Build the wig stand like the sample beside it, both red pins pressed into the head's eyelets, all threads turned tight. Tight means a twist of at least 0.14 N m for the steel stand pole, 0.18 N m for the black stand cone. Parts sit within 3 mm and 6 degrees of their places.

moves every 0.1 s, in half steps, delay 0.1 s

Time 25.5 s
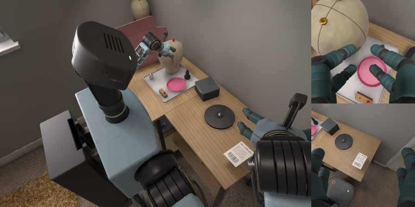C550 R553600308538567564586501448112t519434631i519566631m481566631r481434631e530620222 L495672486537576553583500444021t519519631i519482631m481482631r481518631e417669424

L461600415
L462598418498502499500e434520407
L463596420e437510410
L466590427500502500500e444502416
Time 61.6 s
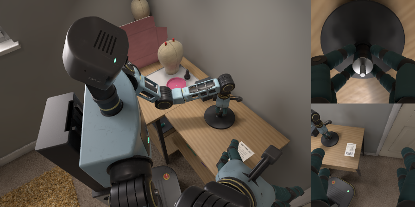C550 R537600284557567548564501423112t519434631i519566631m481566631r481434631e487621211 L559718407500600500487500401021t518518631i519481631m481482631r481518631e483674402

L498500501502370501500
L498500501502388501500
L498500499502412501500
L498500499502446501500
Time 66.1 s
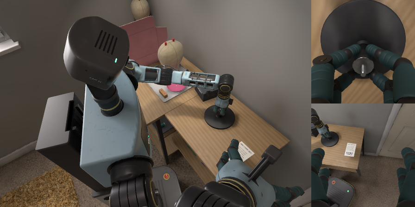C550 R537600284557567548564501423112t519434631i519566631m481566631r481434631e487621211 L559719407501600500556500583006t519511630i519489631m481493630r481506631e485661429

L498498501500500500500i500507497m500505498r500490495
hold
hold
hold
L498498501500500500500
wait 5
Lm500505498r500491495
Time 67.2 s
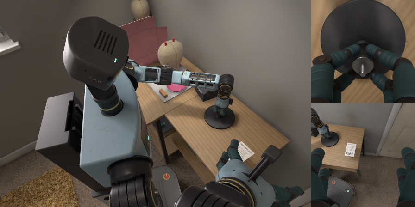C550 R537600284557567548564501423112t519434631i519566631m481566631r481434631e487621211 L559719407500600500556500583006t519511630i519489631m481493630r481506630e485661429

Lm500504498r500492495
Lt500498499i500506498r500493496
L496498501t500499500i500502500m500501500r500498499
L496498501500496500500t500501500i500499500m500498500r500502500
L493498502t500503500i500497500m500496500r500504500
L495498503500496500500t500505500i500495500m500494500r500505500
L495498503500494500500t500507500i500493500m500489500r500512500
L497498503500492500500t500507500i500495500r500512500
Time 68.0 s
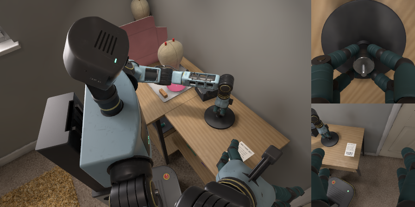C550 R537601284557567548564501423112t519434631i519566631m481566631r481434631e487621211 L559719407500600500555500583012t519514631i519486631m481490630r481509630e485661429

L497500503500484500500t500502500i500498500m500495500r500511500
L498500501500474500500r500504500
L498500499500450500500r500499500
L498498499500428500500
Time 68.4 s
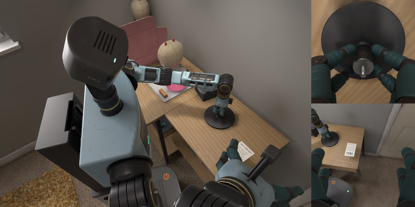C550 R537600284557567548564501423112t519434631i519566631m481566631r481434631e487621211 L559719408500600500548500588021t519519631i519482631m481482630r481521630e485661428

L498498499500402500500
L498500501500382500500
L498500501500370500500
L498500501500366500500
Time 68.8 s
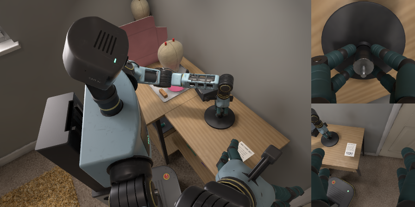C550 R537600284557567548564501423112t519434631i519566631m481566631r481434631e487621211 L559719407500600500498500600020t519519631i519482631m481482630r481518630e484664426

L498500501500366500500m500500501r500500501
L498500499500366500500
L498498499500366500500
L498498499500366500500
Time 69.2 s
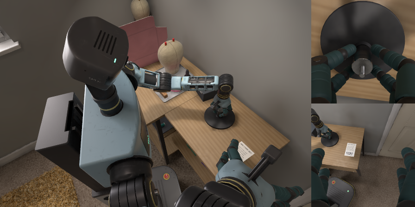C550 R537600284557567548564501423112t519434631i519566631m481566631r481434631e487621211 L559719408500600500428500569020t519519631i519482631m481482631r481518631e483667421

L498498499500366500500
L498500501500364500500
L498500501502364501500
L498500501502366501500
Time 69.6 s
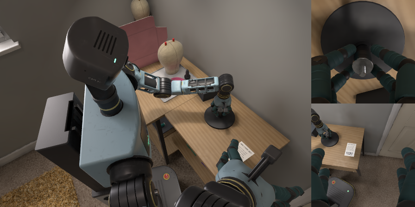C550 R537600284557567548564501423112t519434631i519566631m481566631r481434631e487621211 L559719407500600499400500497020t519519631i519482631m481482631r481518631e483671416

L498500501502366501500
L498500501501366498500
L498498499501366498500
L498500499501366498500
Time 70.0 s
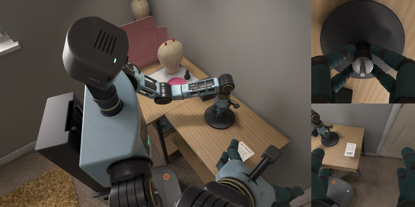C550 R537600284557567548564501423112t519434631i519566631m481566631r481434631e487621211 L559719408500600500433500426020t519519631i519482631m481482631r481518631e483673408

L498498499500366500500
L498500501500364500500
L498500501500364500500
L498500501502368501500
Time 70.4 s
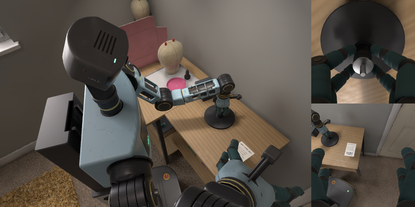C550 R537600284557567548564501423112t519434631i519566631m481566631r481434631e487621211 L559719407500600499506499400020t519519631i519482631m481482631r481518631e483675400

L498500501502386501500
L498498499502408501500
L498498499500442500500
hold
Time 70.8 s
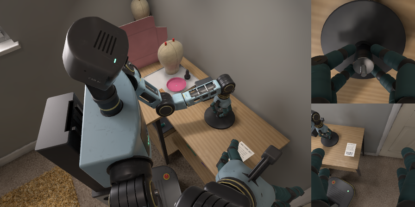C550 R537600284557567548564501423112t519434631i519566631m481566631r481434631e487620211 L559719407500600500569500428020t519519631i519482631m481482631r481518631e484674392

hold
hold
L498500501500500500500
Lt500496501i500505500m500506500r500495500
Lr500494500
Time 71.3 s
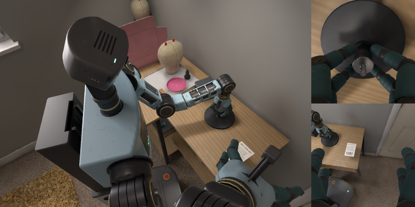C550 R537600284557567548564501423112t519434631i519566631m481566631r481434631e487620211 L559719407500600500578500437020t519519631i519482631m481482631r481518631e484674391

Lt500496500i500505500m500506500r500494500
L498500501500502500500t500494500i500505500m500506500r500494500
L498498501500504500500t500494500i500505500m500506500r500494500
L498498501500506500500t500497500i500499500m500506500r500494500
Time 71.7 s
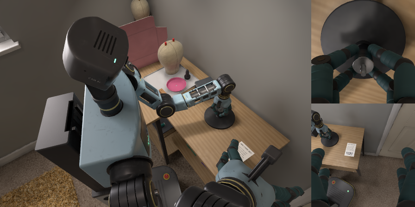C550 R537600284557567548564501423112t519434631i519566631m481566631r481434631e487621211 L559719407500600500578500437011t519514631i519487631m481488631r481512631e484674391

L498498501500508500500t499501500i500499500m500506500r500494500
L498500501500516500500t499496498i500506498m500504498r500496498
L498500501500526500500t499494498i500510497m500506497r500495497
L499500502500550500500t500494498i500508497m500506496r500495496
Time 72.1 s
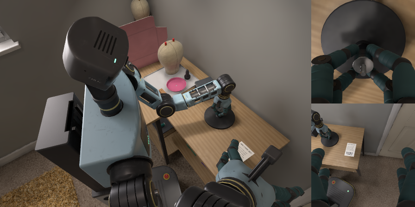C550 R537600284557567548564501423112t519434631i519566631m481566631r481434631e487621211 L559719407500600500574500433009t519512632i519487632m481492632r481508632e484674391

L498498501500572500500r500494497e497502532
L498498501500598500500
L498498501498616499500
L498498501498628499500t499495498i500508497m500506497r500493497
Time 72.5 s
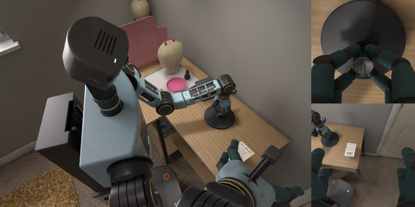C550 R537600284557567548564501423112t519434631i519566631m481566631r481434631e487621211 L559719407500600501545501411005t519510631i519489631m481493631r481508631e484675396

L498498501498634499500i500509497m500507497
L498498501500636500500t499495498m500508497r500492497
L498498501500634500500
L498498501500634500500
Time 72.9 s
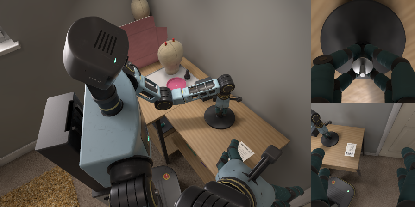C550 R537600284557567548564501423112t519434631i519566631m481566631r481434631e487621211 L559719407500600501470501405004t519509631i519489631m481493631r481508631e483674404

L498498501498634499500
L498498501498634501500
L498498499499634502500
L498498499500634500500
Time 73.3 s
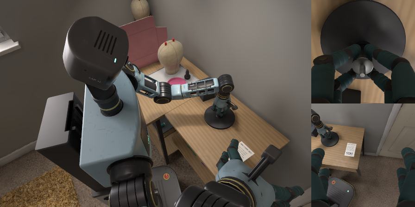C550 R537600284557567548564501423112t519434631i519566631m481566631r481434631e487621211 L559719408500600500411501455004t519509631i519489631m481493631r481507631e482673411

L498498499500636500500
L498498499498636499500
L498498499499634502500
L496498499500634500500
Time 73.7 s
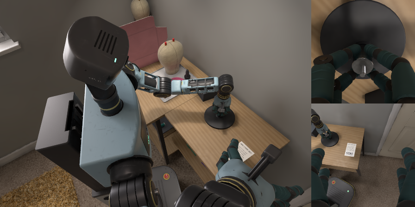C550 R537600284557567548564501423112t519434631i519566631m481566631r481434631e487621211 L559719408500600500405500533003t519509631i519489631m481493631r481507631e483670418

L496498499500634500500
L496498499500634500500
L496498499499634502500
L496498499500634500500
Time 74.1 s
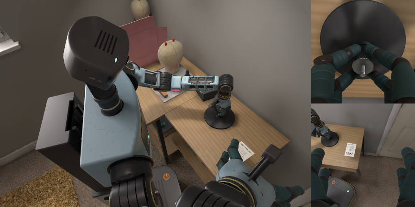C550 R537600284557567548564501423112t519434631i519566631m481566631r481434631e487621211 L559719408500600500457500590003t519509631i519489631m481493631r481507631e483666423

L496498501500634500500
L496498501500616500500
L496498501500594500500
L496498501500558500500
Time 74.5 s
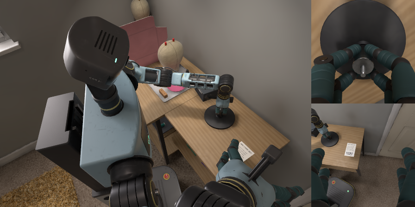C550 R537600284557567548564501423112t519434631i519566631m481566631r481434631e487621211 L559719407500600500532500595003t519509631i519490631m481493631r481508631e484662427

hold
hold
hold
L496498501500500500500
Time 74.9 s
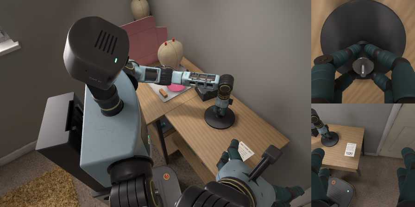C550 R537600284557567548564501423112t519434631i519566631m481566631r481434631e487621211 L559719407500600500555500583003t519509631i519490631m481494631r481508631e485661429

hold
hold
L498498501500500500500
hold
hold
hold
L498498501500500500500
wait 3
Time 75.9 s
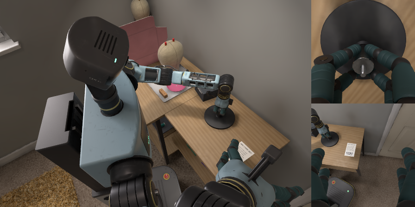C550 R537600284557567548564501423112t519434631i519566631m481566631r481434631e487621211 L559719407500600500556500583003t519509631i519490631m481494631r481508631e485661429

hold
L496498501500498500500t500496498i500507497m500505497r500494497
L496498501500496500500t500501500i500501499m500499499r500500499
Lt499507500i500495500m500491500r500508500
L495498503500496500500t499508500i500492500m500489500r500510500
L495498503500494500500t499508500i500492500m500489500r500510500
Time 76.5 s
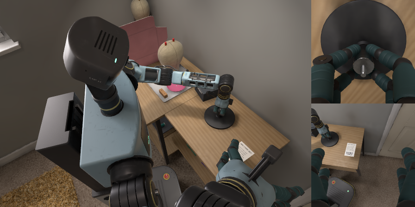C550 R537600284557567548564501423112t519434631i519566631m481566631r481434631e487621211 L559719407500600500555500584009t519513631i519488631m481490631r481511631e485661428

L498498501500490500500i500495500r500508500
L499500502500482500500t500501500i500498500m500497500r500503500
L500500500500472500500r500500501
L498500499500450500500m500501500r500498500
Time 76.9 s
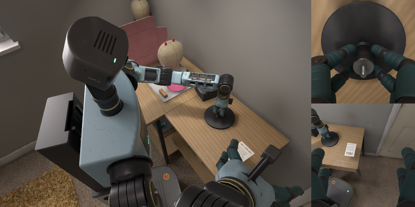C550 R537600284557567548564501423112t519434631i519566631m481566631r481434631e487621211 L559719408500600500549500587021t518519631i519482631m481481631r481520631e485661428

L498498499501426498500
L498498499500398500500
L498498501500378500500
L498500501500368500500
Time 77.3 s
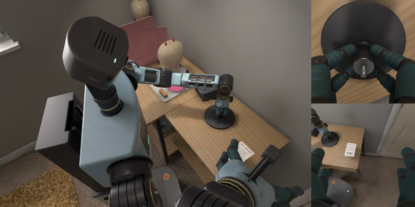C550 R537600284557567548564501423112t519434631i519566631m481566631r481434631e487621211 L559719407500600500505500600020t518518631i519482631m481482631r481518631e484663427

L498500501500364500500
L498500501500364500500
L498500499500362500500
L498498499500362500500
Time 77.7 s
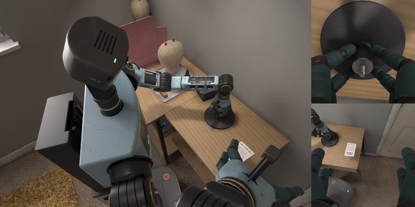C550 R537600284557567548564501423112t519434631i519566631m481566631r481434631e487621211 L559719408500600500432500573020t518518631i519482631m481482631r481518631e483667422

L498498501500362500500
L498498501500362500500
L498500501500362500500
L498500499500362500500
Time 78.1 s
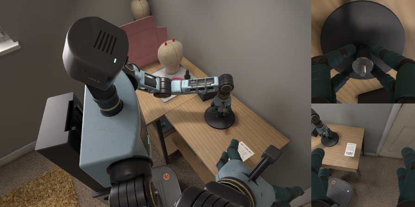C550 R537600284557567548564501423112t519434631i519566631m481566631r481434631e487621211 L559719407500600499400500500020t518518631i519482631m481482631r481518631e483670417

L498500499502362501500
L498500499502364501500
L498500501502366501500
L498500501500384500500
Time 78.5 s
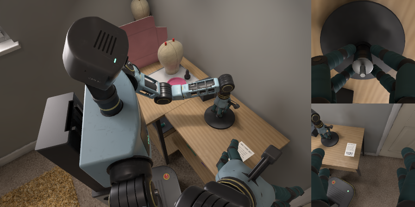C550 R537600284557567548564501423112t519434631i519566631m481566631r481434631e487621211 L559719407500600500431500427020t518518631i519482631m481482631r481518631e483673409

L498500501501410498500
L498498501501446498500
hold
L498498501502492501500
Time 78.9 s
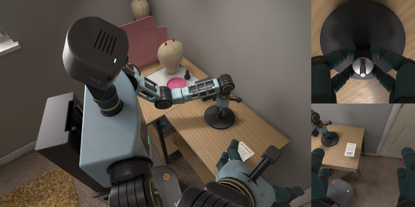C550 R537600284557567548564501423112t519434631i519566631m481566631r481434631e487621211 L559719407500600500475500403020t518518631i519482631m481482631r481518631e483674404

hold
hold
Lt500496500i500505500m500504500r500495500
hold
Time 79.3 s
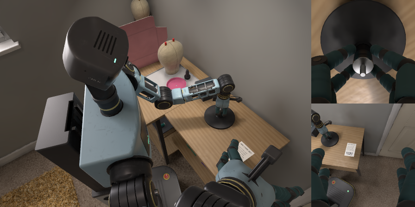C550 R537600284557567548564501423112t519434631i519566631m481566631r481434631e487621211 L559719408500600500476500403020t518518631i519482631m481482631r481518631e483674403

L498500501498502499500t500496500i500505500r500495500
L498500501498504499500t500496500i500505500m500504500r500495500
L498500501500506500500t500496500i500505500r500495500
L498500501500508500500t500496500i500500499m500504500r500495500
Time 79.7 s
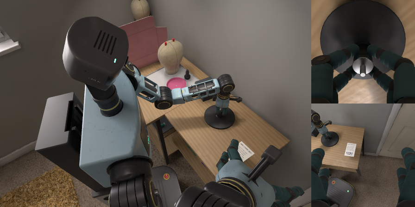C550 R537600284557567548564501423112t519434631i519566631m481566631r481434631e487621211 L559719407500600500475500403010t518513631i519487631m481487631r481512631e483674403

L498498501500516500500t500501500i500499500m500504501r500495500
L498498501500530500500r500495500
L498498501500552500500m500505500r500499500
L499500502500574500500m500506499
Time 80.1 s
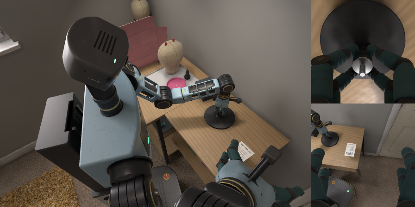C550 R537600284557567548564501423112t519434631i519566631m481566631r481434631e487621211 L559719407500600500464500407011t518513631i519486632m481490632r481508632e483674404

L499500502500598500500t500497499i500505498m500504498r500495498
L500500500498614499500t500494498i500510497m500507497r500489496
L498500499498624499500i500510496m500506497
L498498499498628499500r500491496
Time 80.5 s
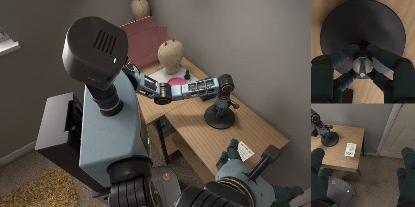C550 R537600284557567548564501423112t519434631i519566631m481566631r481434631e487621211 L559719408500600500419500441008t519512631i519487631m481494631r481507631e483673409

L498498499500630500500i500508497
L498498499500630500500
L498498499500628500500
L498498499498628499500
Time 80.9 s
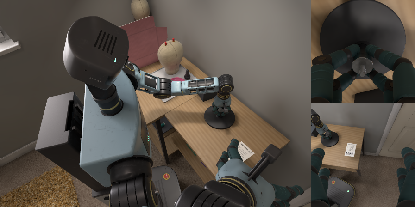C550 R537600284557567548564501423112t519434631i519566631m481566631r481434631e487621211 L559719408500600501401500514007t519511630i519488631m481494631r481506631e483671416

L499498498498628499500
L497498497500628500500
L496498499500628500500
L496498499500628500500
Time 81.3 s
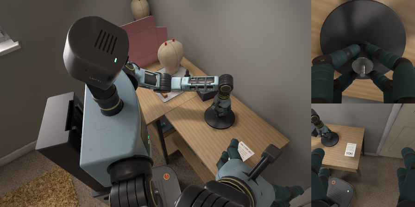C550 R537600284557567548564501423112t519434631i519566631m481566631r481434631e487621211 L559719408501600500437500578007t519511630i519488631m481494630r481506631e483667421

L496498499499630502500
L494498498500630500500
L494498498500630500500
L494498500500626500500
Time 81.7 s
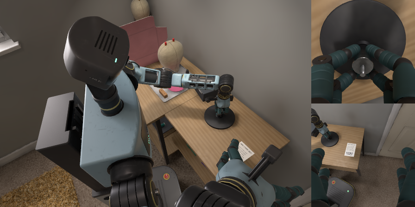C550 R537600284557567548564501423112t519434631i519566631m481566631r481434631e487621211 L559719408500600500509500600007t519511630i519488631m481494630r481506631e484664426

L494498500500608500500
L496498501500586500500
L496498501500554500500
hold
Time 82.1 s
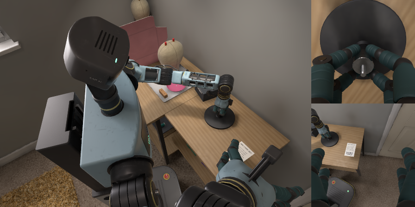C550 R537600284557567548564501423112t519434631i519566631m481566631r481434631e487621211 L559719407501600500565500576006t519511630i519489631m481494630r481507631e485661429

hold
L495498503i500506498r500490496
hold
L498498501500500500500
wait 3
